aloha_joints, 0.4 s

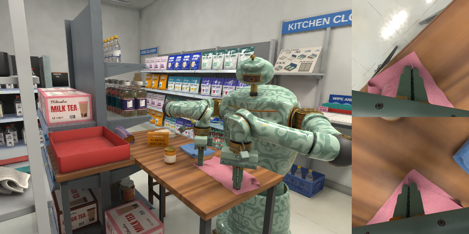R joints 115 16 -85 95 -126 117 94, 542 -22 17, 0 0 -100, -80 -60 0, 2. L joints 106 36 -74 97 133 -130 -48, 589 177 17, 0 1 -100, 43 -90 0, 2. Torso joints 108. Base. Camera 1176 509 374, -67 -72 -20, -74 68 2
[1.850, 0.635, -1.288, 1.698, 2.325, -2.264, -0.836, 0.02, 2.001, 0.277, -1.490, 1.666, -2.204, 2.042, 1.632, 0.02, 0.108, 0.000, 0.000, 0.000]

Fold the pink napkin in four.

[1.836, 0.634, -1.283, 1.689, 2.302, -2.260, -0.850, 0.12, 1.992, 0.283, -1.495, 1.661, -2.206, 2.033, 1.625, 0.15, 0.108, 0.000, 0.000, 0.000]
